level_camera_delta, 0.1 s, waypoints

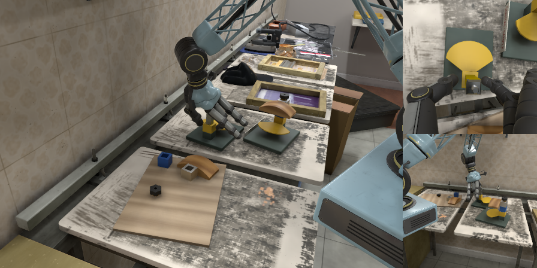R 49 524 1000, 24 93 29, 86 -6 -51, 50, tips 0 -38 176, 30 120 161, 0 35 178, -30 124 157. Camera 600, 2 49 87, 100 -4 0

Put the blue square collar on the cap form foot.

R500494500500500500502t500500500i500503497m500501500r500500500
